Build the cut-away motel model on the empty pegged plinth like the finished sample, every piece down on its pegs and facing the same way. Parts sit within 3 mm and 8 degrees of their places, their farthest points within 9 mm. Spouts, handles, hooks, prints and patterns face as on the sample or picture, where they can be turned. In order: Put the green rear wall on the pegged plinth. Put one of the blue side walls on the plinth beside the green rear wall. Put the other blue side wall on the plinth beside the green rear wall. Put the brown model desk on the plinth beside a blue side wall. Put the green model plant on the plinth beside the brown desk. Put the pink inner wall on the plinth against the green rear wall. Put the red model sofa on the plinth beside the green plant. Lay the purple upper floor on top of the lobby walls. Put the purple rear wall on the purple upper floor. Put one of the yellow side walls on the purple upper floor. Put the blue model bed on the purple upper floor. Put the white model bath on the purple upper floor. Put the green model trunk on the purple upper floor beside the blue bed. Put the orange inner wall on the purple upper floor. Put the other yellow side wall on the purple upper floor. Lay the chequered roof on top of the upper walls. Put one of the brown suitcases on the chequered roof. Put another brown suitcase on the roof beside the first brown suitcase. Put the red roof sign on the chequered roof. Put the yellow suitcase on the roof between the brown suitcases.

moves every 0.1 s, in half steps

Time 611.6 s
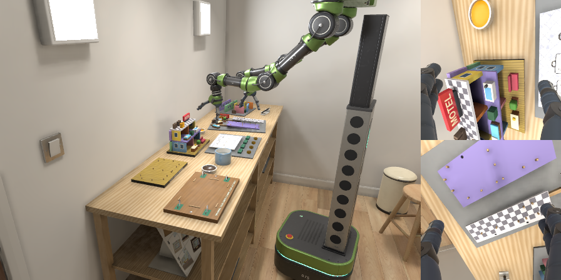C520 R575635788500600500415500553126t500425646i512574647m488574647e629549753 L498627705460588526574548453126t500575645i512426647m488426647e581564652

R505496498t500501500i500499500m500499500 L503498499t500499500i500501500m500501500
R495494502504500506500t500509500i500491500m500491500 L503484499t500491500i500509500m500509500
R481488509507500514500t500512500i500488500m500488500 L502464496500502500500t500488500i500512500m500512500
R467480517513504521500t500511500i500489500m500489500 L500442494500508506500t500489500i500511500m500511500
R458468517516510528500t500510499i500490499m500490499 L501426487498516516500t500489500i500511500m500511500
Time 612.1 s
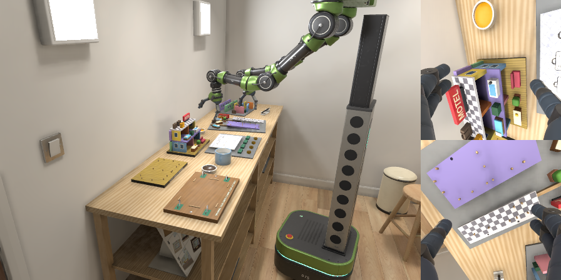C520 R571634790493600505416491554106t500438646i512561647m488561647e630552752 L497621705459587526572549451107t500563646i512439647m488439647e581565652

R455460510516518530500t500511500i500489500m500489500 L501428483495526522500t500489500i500511500m500511500
R460458499514526529500t500511500i500489500m500489500 L498438478492532525500t500489500i500511500m500511500
R467462486508534527500t500512500i500488500m500488500 L496456477486536523500t500489500i500511500m500511500
R476468475504540523500t500511500i500489500m500489500 L493470475480538518500t500489500i500511500m500511500
R486474466496542520500t500511500i500489500m500489500 L493482475476540512500t500489500i500511500m500511500
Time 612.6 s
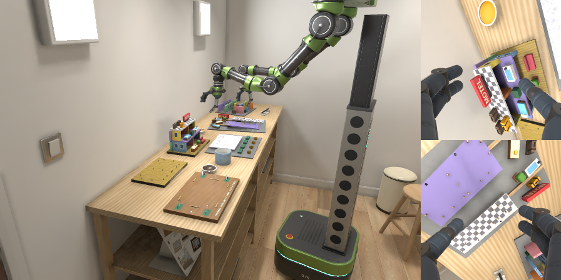C520 R562626789476596516434472569072t500455646i512544647m488544647e637562747 L496610700453583530550553432073t500546646i512456647m488456647e586569649

R493478458493544517500t500511500i500488500m500488500 L492488477472540506500t500489500i500511500m500511500
R505484452488544513500t500512500i500488500m500488500 L494492478471538501500t500489500i500512500m500512500
R511486446485544509500t500512500i500488500m500488500 L494496478471538497500t500488500i500512500m500512500
R518488440482542506500t500504499i500497499m500497499 L494496478471538492500t500488500i500512500m500512500
R525490434481542503500t500515496i500488497m500488497 L494498478470536490500t500487500i500513500m500513500
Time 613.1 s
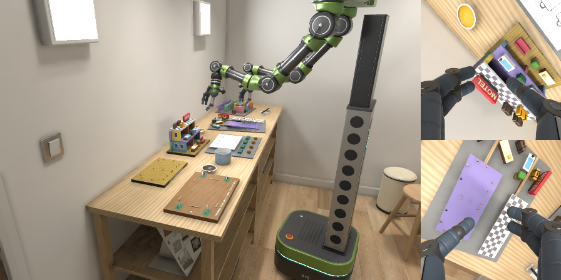C520 R563623779474595516462475589043t500469645i512530646m488530646e645570741 L494609696462589525527536411038t500528646i512473647m488473647e584567651

R533492429480542501500t500504499i500497499m500497499 L493496480470536488500t500496499i500502499m500502499
R540492423480542496500t500514497i500489498m500489498 L495498481471536486500t500489497i500508498m500508498
R549494418479542494500t500497501i500502501m500502501 L495496481474538485500t500495500i500505500m500505500
R558494416479542489500t500506499i500495500m500495500 L493498480476538486500i500504500m500504500
R569496411479540487500t500493503i500504502m500504502 L494498478479540489500t500501501
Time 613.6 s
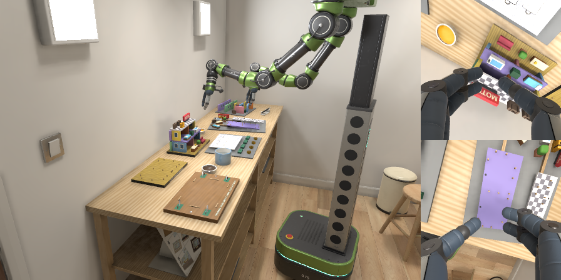C520 R572622762481598509491489599026t500479644i512522646m488522646e655578733 L493609691477596515504516401021t500519646i512481646m488481646e579562654

R579496407482540482500t500495502 L494498478481542492500t500489495i500509497m500509497
R578498411485538483500 L495496476484546496500t500499500i500500501m500500501
R569498420489536485500 L495498476484546496500t500493498i500504499m500504499
R552500437493530491500 L495498476486546497500t500505502i500498501m500498501
R532500455495526496500 L494498478486546497500
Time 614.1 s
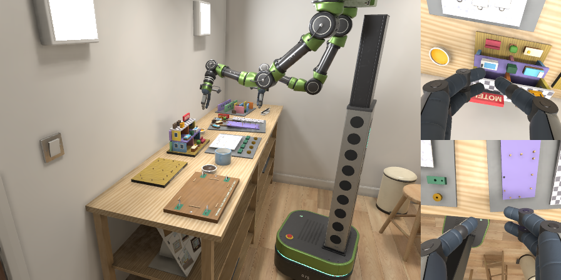C520 R587621745493600504516498599036t500473646i512526647m488526647e669585724 L492609687485598510471505404014t500515644i512484646m488484646e578562653

R515500474498518499500 L495498476487546495500i500498501m500498501
L495498476487546495500
L495498476490546494500
L493498475490546494500
R503498499 L495498476492546494500
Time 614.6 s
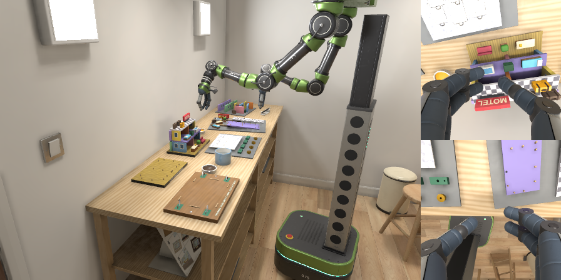C520 R588621743493600503522498598036t500473646i512526647m488526647e672586722 L490609682493600505441500419018t500518645i512483647m488483647e579564650

L495498476492548494500
L496498477492546493500
L496498479492542493500
L496498483494536493500
L497498486495528496500
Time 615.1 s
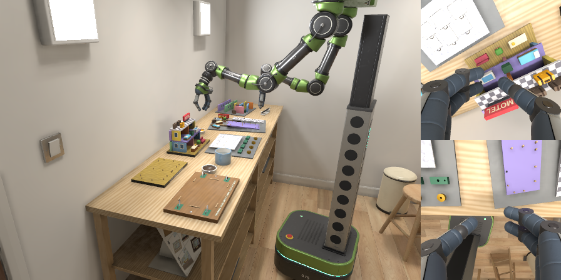C520 R588621743493600503522498598036t500473646i512526647m488526647e672586722 L489609677499600501419500441018t500518645i512483647m488483647e580566647

L499498491497518497500
L500498494
hold
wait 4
L504496500
R505498498
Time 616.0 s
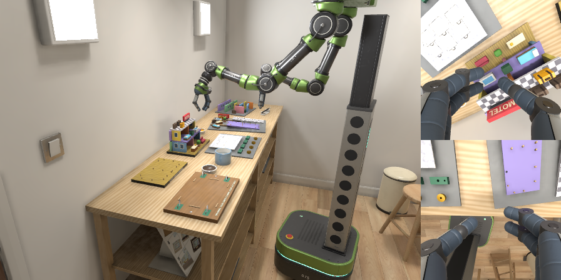C520 R588621743493600503522498598036t500473646i512526647m488526647e672586722 L488609676500600500416500446018t500518645i512483647m488483647e580566647

hold
L504498500
R503500499
hold
hold
hold
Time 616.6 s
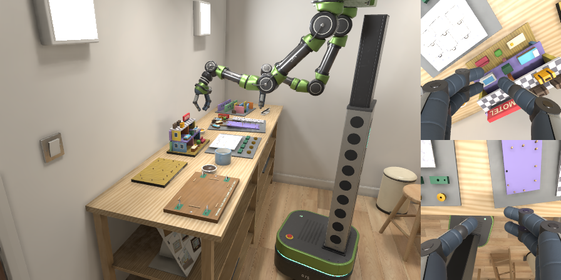C520 R588621743493600503522498598036t500473646i512526647m488526647e672586722 L489609676500600500416500446018t500518645i512483647m488483647e580566647

B503496497
B507491493
B512484488
B516477484
L503498508 B521470479
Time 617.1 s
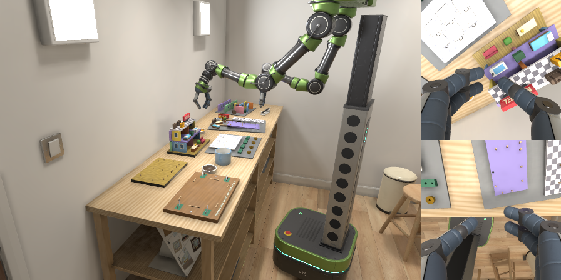C520 R591621754493600504526498597036t500473646i512526647m488526647e673586729 L489609692500600500414500449018t500518645i512483647m488483647e579566657

B525464475
B529459471
B532454468
B535450465
B537446462
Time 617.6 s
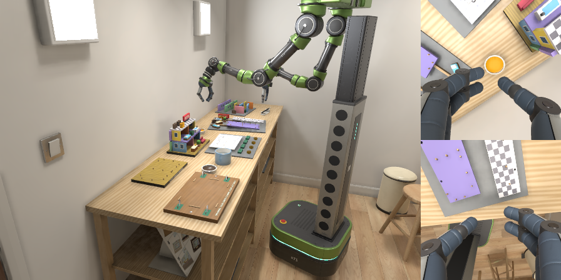C520 R602621792494600505536498593036t500473646i512526647m488526647e681586756 L494609741500600500409500459018t500518645i512483647m488483647e579566694

B539443460
B541440458
B542439456
B543438456
B543438456
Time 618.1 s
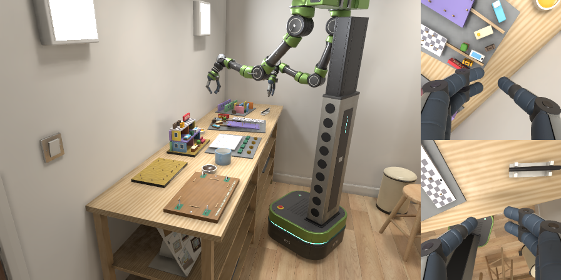C520 R624622840494600505550498587036t500473646i512526647m488526647e696586792 L509609807500600500404500473018t500518645i512483647m488483647e586566746

L503496497 B542438457
B541439457
B540441459
B539444460
B536448463
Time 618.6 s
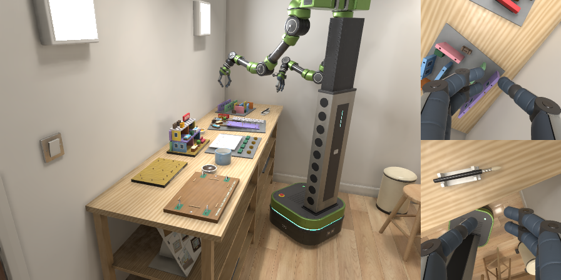C520 R649621880495600506561498579036t500473646i512526647m488526647e717586825 L531609862500600499401500487018t500518645i512483647m488483647e601566796

B533453466
B530458470
B526463473
B522468477
B518474482
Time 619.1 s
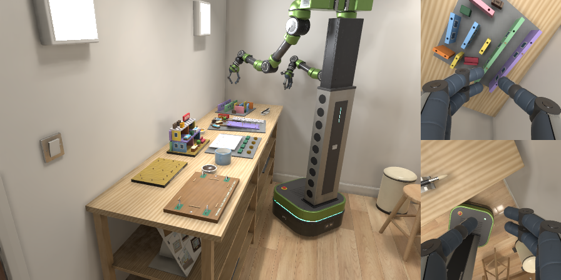C520 R674622909496600506570498572036t500473646i512526647m488526647e734586846 L555609905500600499400500498018t500518645i512483647m488483647e616566829

B514481486
B509487491
B505494495
hold
hold
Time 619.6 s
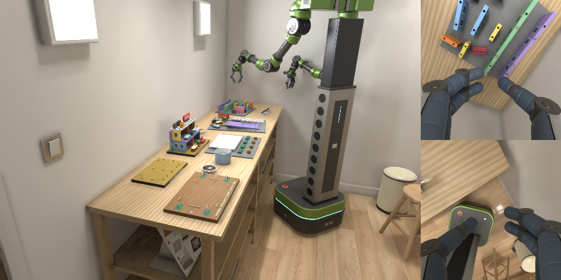C520 R680621915496600507571498570036t500473646i512526647m488526647e739586852 L560609913500600500400500500018t500518645i512483647m488483647e621566838

hold
hold
hold
hold
hold
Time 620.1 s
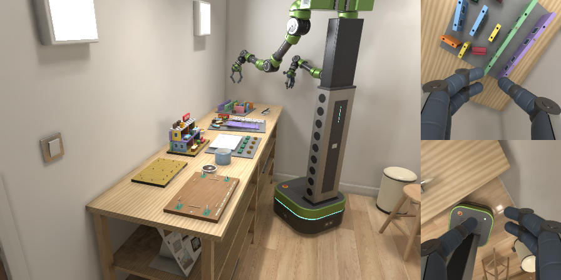C520 R679622915496600507571498570036t500473646i512526647m488526647e739586852 L560609913500600500400500500018t500518645i512483647m488483647e621566838

hold
hold
L497498492500506500500
L492498488500514500500
L483500482500524500500
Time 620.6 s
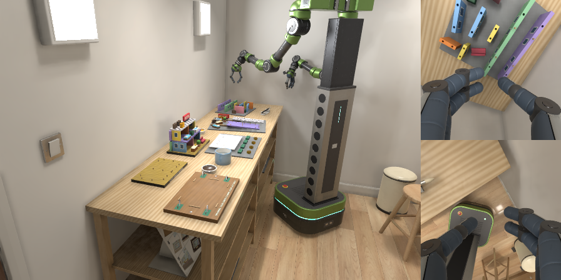C520 R679621915496600507571498570036t500473646i512526647m488526647e739586852 L559609912500600500400500505018t500518645i512483647m488483647e621567838

L477506478500532500500
L472520473500540500500
L469536470500542500500
L469564470500544500500
L470590473502540501500
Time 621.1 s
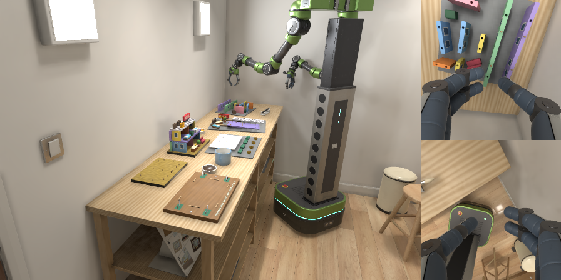C520 R679621915496600507571498570036t500473646i512526647m488526647e739586852 L553616907500600499406500533018t500518645i512483647m488483647e619570832

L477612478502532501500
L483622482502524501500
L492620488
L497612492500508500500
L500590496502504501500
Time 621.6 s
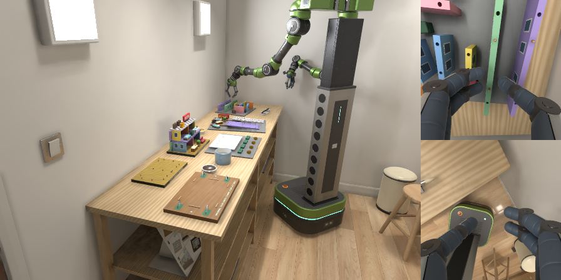C520 R679621915496600507571498570036t500473646i512526647m488526647e739586852 L550642904500600499411501546018t500518645i512483647m488483647e618572828

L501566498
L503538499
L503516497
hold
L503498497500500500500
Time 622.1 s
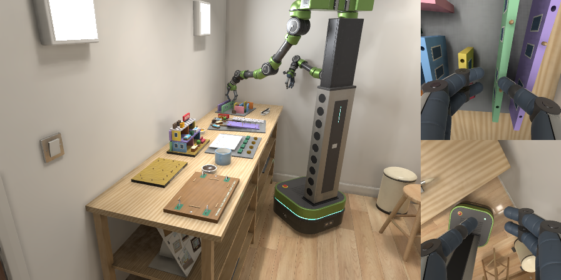C520 R679621915496600507571498570036t500473646i512526647m488526647e739586852 L550649904500600500412500547018t500518645i512483647m488483647e617571829

hold
hold
L495490496
L487486490
L470484483
L462490478
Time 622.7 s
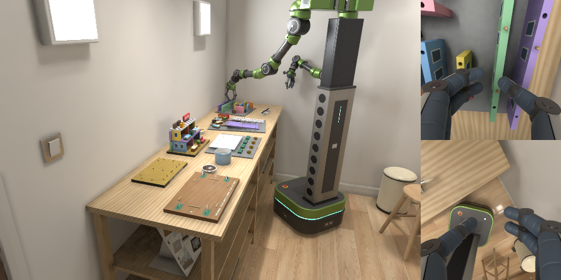C520 R679621915496600507571498570036t500473646i512526647m488526647e739586852 L547647902500600500412500547018t500518645i512483647m488483647e616570829

L465500481
L479510487
L492510494
hold
hold
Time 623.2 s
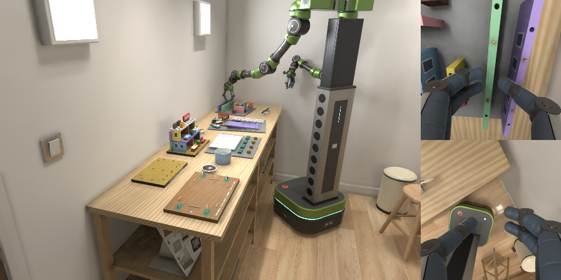C520 R679621915496600507571498570036t500473646i512526647m488526647e739586852 L542648901500600500412500547018t500518645i512483647m488483647e613569829

L503498497
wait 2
L503506497
L503516497
L503528497
L503532499
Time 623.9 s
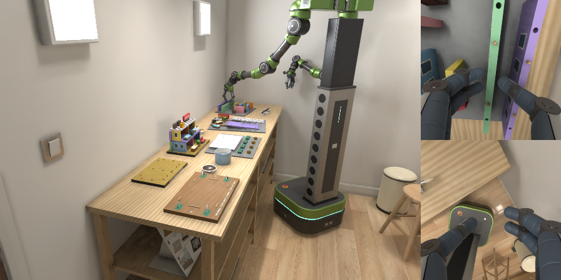C520 R679621915496600507571498570036t500473646i512526647m488526647e739586852 L543651900500600500412500547018t500518645i512483647m488483647e612568830

L501528498
L501518498
L503510497
L503502497
hold
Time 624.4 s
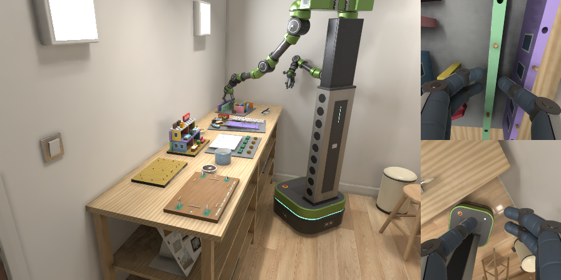C520 R679621915496600507571498570036t500473646i512526647m488526647e739586852 L543656900500600500412500547018t500518645i512483647m488483647e611566832

hold
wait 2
Lt500496500i500505500m500505500
hold
Lt500496500i500505500m500505500
Lt500496500i500505500m500505500
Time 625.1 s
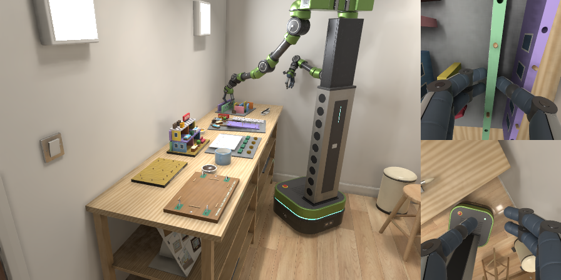C520 R679621915496600507571498570036t500473646i512526647m488526647e739586852 L543655900500600500412500547010t500514645i512487647m488487647e611566832

Lt500496499i500504499m500504499
Lt500485493i500512495m500512495
Lt500476486i500519490m500519490
Lt500478488i500517491m500517491
L503486499t500480490i500518492m500518492
L503464499t500479489i500519491m500519491
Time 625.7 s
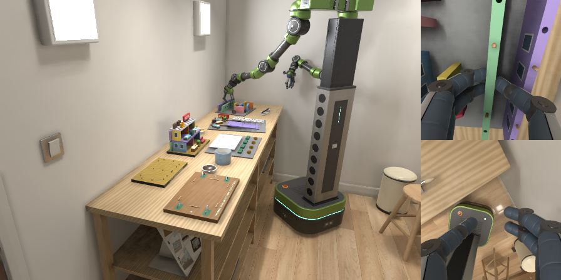C520 R679621915496600507571498570036t500473646i512526647m488526647e739586852 L543655900500600500412500547006t500511644i512489646m488489646e611566831

L503436497t500478488i500520490m500520490
L504406495
L500382494
L499366493
L496358490498498499500
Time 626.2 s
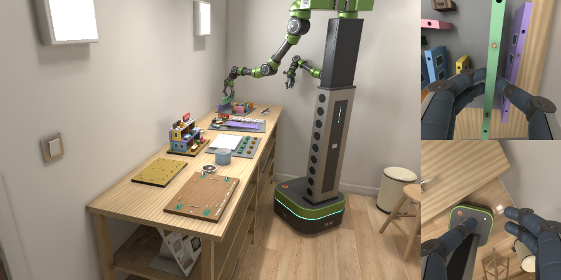C520 R679621915496600507571498570036t500473646i512526647m488526647e739586852 L542639900500600500412500547006t500511644i512489646m488489646e615571826

L492356488
L489358480498496499500
L483360473
L475370462500496500500
L465388449500494500500
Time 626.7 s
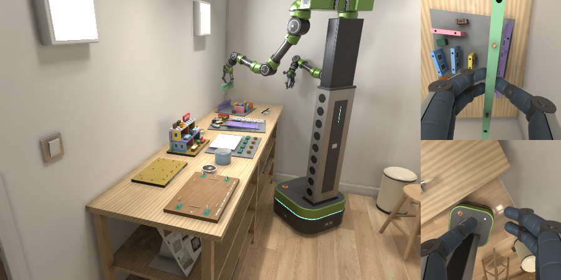C520 R679621915496600507571498570036t500473646i512526647m488526647e739586852 L539607896500600500411500545005t500511644i512489646m488489646e613571826

L462418441500492500500
L461452443500492500500
L473476456
L485492474
hold
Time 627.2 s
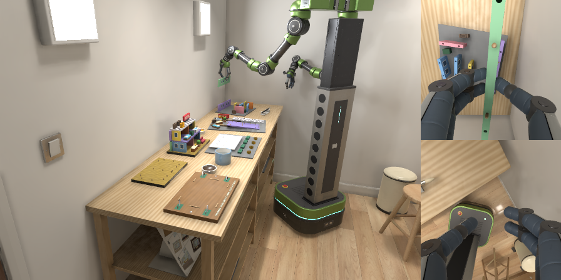C520 R679621915496600507571498570036t500473646i512526647m488526647e739586852 L532597886500600500409500541005t500511644i512489646m488489646e609570823

hold
hold
L503496499
hold
hold
L503496499
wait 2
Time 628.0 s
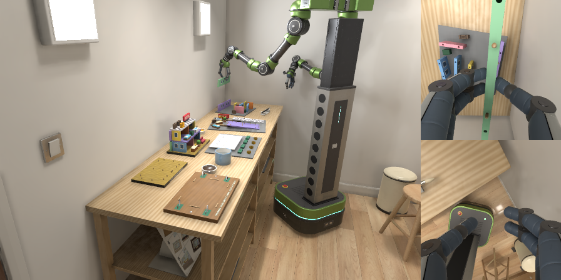C520 R679621915496600507571498570036t500473646i512526647m488526647e739586852 L532597885500600500409500541005t500511644i512489646m488489646e609570823

B499501500
B497503500
B494506500
B491509500
B488512500
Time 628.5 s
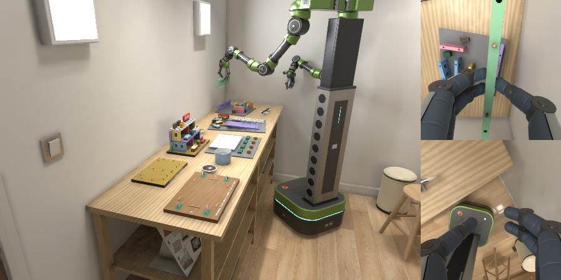C520 R678622912496600506571498570036t500473646i512526647m488526647e738586849 L531596882500600500409500541005t500511644i512489646m488489646e608570821

B484515500
B481519500
B478522500
Lt500479489i500521490m500521490 B476525500
B472527501
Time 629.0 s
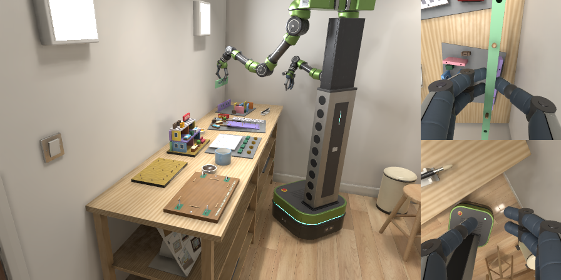C520 R673621897496600507571498570036t500473646i512526647m488526647e733586836 L525596868500600500409500541005t500511644i512489646m488489646e603570807

B469530501
B467533500
B465536500
B462538500
B459540501
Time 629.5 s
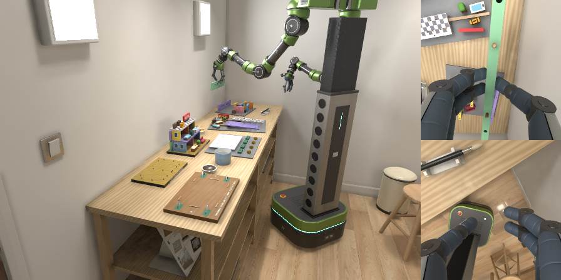C520 R664622873496600507571498570036t500473646i512526647m488526647e725586813 L517597844500600500409500541005t500512644i512489646m488489646e595570784

B457542501
B455544501
B453546500
B451548500
B450550501
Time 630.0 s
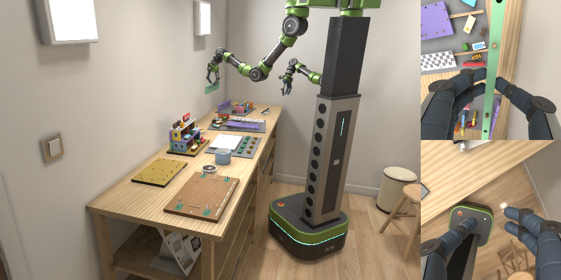C520 R653621842496600507571498570036t500473646i512526647m488526647e714586782 L505596812500600500409500541005t500512644i512489646m488489646e584570753

B448552501
B447553501
B446554500
B445554500
B444555500
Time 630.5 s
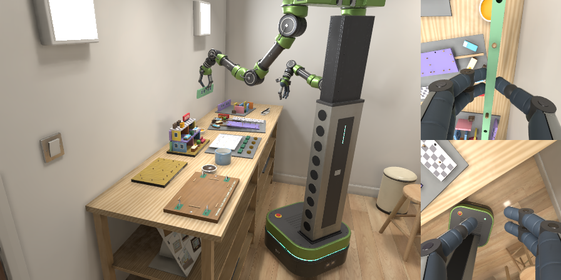C520 R639621805496600507571498570036t500473646i512526647m488526647e700586746 L492597774500600500409500540005t500512644i512489646m488489646e571570717

B443556501
B443556501
B443556501
B443557501
B443557501
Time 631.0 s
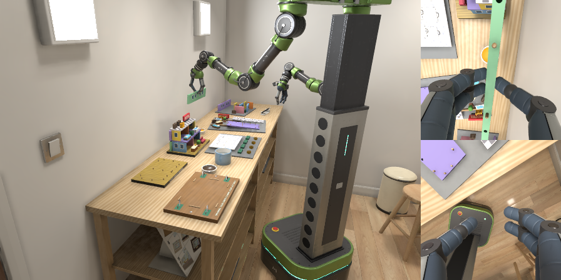C520 R625621766496600507571498571036t500473646i512526647m488526647e687586707 L478596735500600500408500540005t500512644i512489646m488489646e557570678

B444556500
B444555500
Lt500480490 B445555501
B446554501
B447552501
